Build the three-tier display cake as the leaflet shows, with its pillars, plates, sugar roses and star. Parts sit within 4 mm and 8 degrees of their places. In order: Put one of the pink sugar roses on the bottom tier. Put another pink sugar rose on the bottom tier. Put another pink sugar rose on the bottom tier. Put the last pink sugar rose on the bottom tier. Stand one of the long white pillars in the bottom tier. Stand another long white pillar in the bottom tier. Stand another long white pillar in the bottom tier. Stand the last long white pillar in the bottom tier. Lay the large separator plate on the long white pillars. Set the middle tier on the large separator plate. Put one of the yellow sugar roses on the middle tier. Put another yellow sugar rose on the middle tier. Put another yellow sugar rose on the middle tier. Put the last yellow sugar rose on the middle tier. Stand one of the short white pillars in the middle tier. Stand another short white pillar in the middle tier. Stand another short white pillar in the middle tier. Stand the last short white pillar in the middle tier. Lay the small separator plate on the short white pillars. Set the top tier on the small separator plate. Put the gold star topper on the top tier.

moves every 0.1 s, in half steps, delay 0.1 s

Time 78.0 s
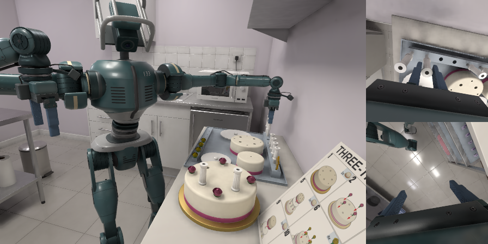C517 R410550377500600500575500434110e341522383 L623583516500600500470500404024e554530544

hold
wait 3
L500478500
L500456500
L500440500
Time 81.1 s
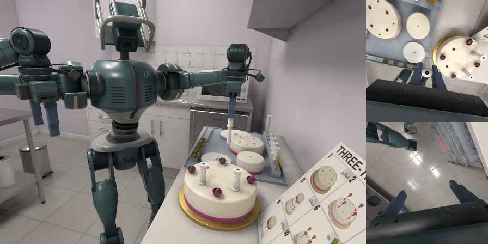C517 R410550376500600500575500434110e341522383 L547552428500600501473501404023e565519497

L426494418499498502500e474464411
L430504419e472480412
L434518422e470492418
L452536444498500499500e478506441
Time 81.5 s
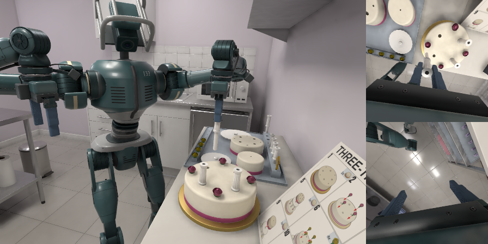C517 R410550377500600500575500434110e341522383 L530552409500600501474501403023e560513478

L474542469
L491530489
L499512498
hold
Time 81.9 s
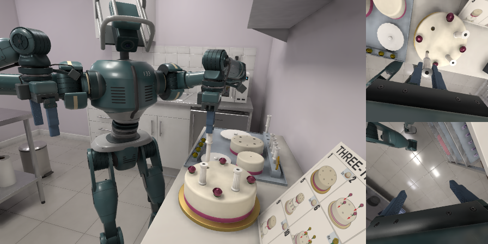C517 R410550377500600500575500434110e341522383 L525559403500600500474500403023e557515469

hold
L500510500
L501520498
L502524499
L502524499
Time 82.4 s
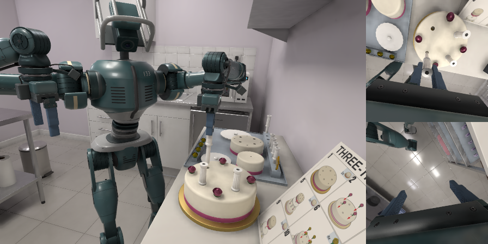C517 R410550377500600500575500434110e341522383 L525561403500600500474500403023e557516469

L501522498
L500522500
L500532500
L500544500
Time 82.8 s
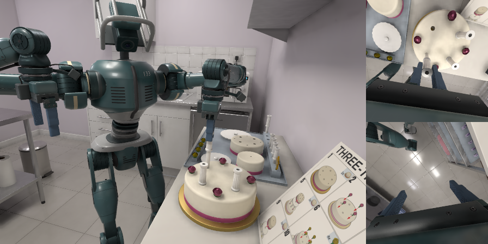C517 R410550376500600500575500434110e341522383 L525566402500600500474500403023e558518469

L500552500
L500554500
L501550498
L500544500
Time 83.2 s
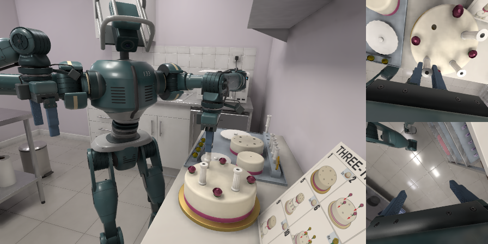C517 R410550376500600500575500434110e341522383 L525576402500600500474500403023e559523469

L500526500
L500510500
hold
hold
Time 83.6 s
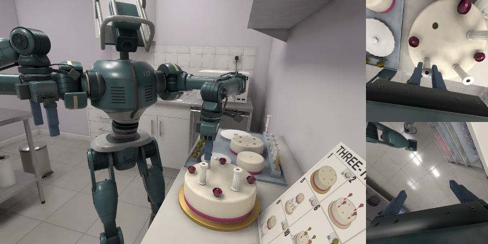C517 R410550377500600500575500434110e341522383 L525582402500600500474500403023e559526469

L500504500500500500517
hold
hold
hold
L500496500
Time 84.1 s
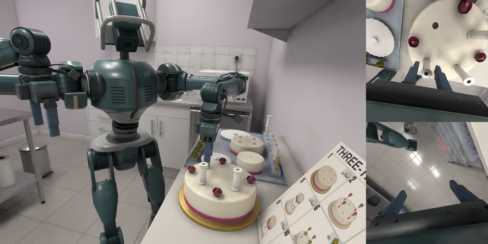C517 R410550376500600500575500434110e341522383 L525582402500600500474500403040e559526469

L500484500
L500468500e499480502
L500454500e498470501
L503448503
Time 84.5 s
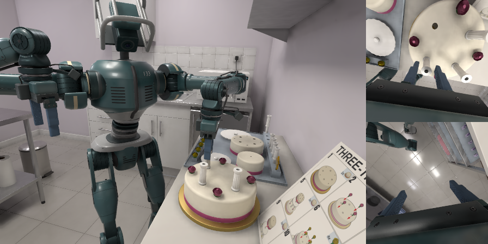C517 R410550376500600500575500434110e341522383 L525579402500600500474500403040e559525469

L520448525
L540454547
L555472568
L564490580
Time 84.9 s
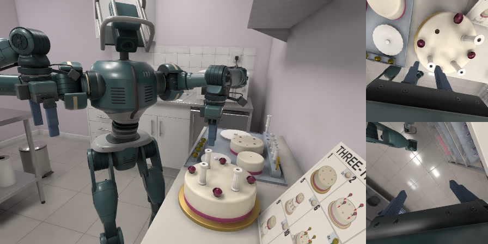C517 R410550376500600500575500434110e341522383 L529568407500600500474500403040e561520475

L569498585
L570500588
L569500585502502501500e508504598
L569500585
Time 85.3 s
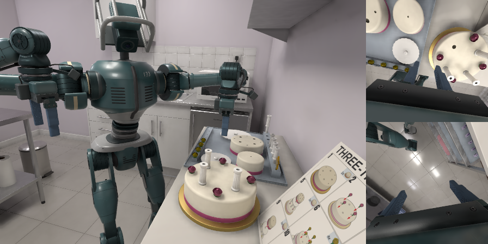C517 R410550377500600500575500434110e341522383 L543567425500600500474500403040e566522496

L567498585
L568500587500500500500
L569500585
L567500585
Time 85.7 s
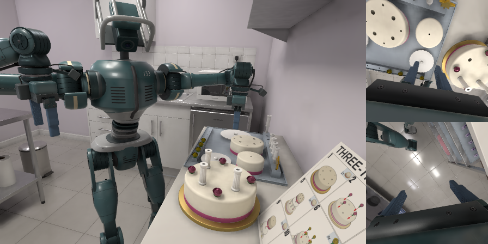C517 R410550376500600500575500434110e341522383 L558567443500600500473500404040e565524517

L567498585
L569498585500502500500
L570500586
L569500585
